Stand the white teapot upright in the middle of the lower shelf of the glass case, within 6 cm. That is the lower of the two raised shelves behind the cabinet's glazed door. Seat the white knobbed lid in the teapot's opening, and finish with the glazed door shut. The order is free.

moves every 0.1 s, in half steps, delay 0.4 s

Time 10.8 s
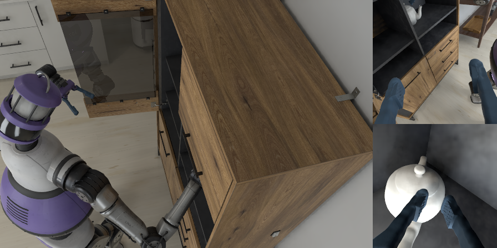C555 R565820426561552560571499429018e483826341 L400798485577547458454497411100e307834498

R455518525497484505500
R460506532499490502500
R465500533497492503503
R467500535497492503504
R470500536499492502503
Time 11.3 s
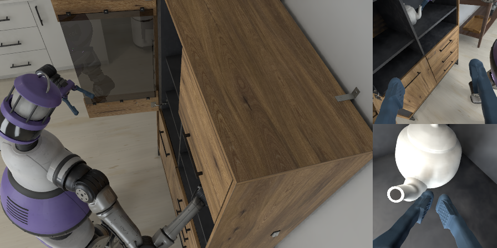C555 R558833418541561568585501447007e477825331 L400798485577547458454497411100e307834498

R472500538499494502497e507504513
R474500539498496500500
R477500542500496500500
R482500543500496502500
R485500543500496502500
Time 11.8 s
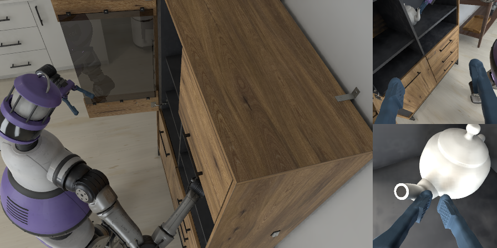C555 R548833427535563569589501454006e478825332 L400798485577547458454497411100e307834498

R488500544500496500500
R493500547
R499500546500498500500
R502500545
R504500544
